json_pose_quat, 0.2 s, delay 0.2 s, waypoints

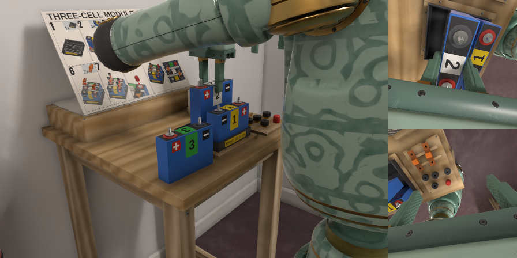R 370 -245 218, 1 0 -100, -17 -98 0, 110. L 387 3 145, 0 0 -100, -100 0 0, 36. Base. Camera -107 615 336, 63 -69 -36, -74 -67 -2
{"right": {"position": [0.370, -0.245, 0.218], "rotation": [0.001, 0.996, -0.087, 0.004], "gripper": 0.110}, "left": {"position": [0.387, 0.003, 0.145], "rotation": [0.001, 0.707, -0.707, 0.001], "gripper": 0.036}, "base": [0.000, 0.000, 0.000]}

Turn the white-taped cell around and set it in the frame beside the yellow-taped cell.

{"right": {"position": [0.370, -0.245, 0.219], "rotation": [0.003, 0.996, -0.084, 0.004]}, "left": {"position": [0.386, 0.003, 0.136], "rotation": [0.002, 0.706, -0.708, -0.001], "gripper": 0.000}}
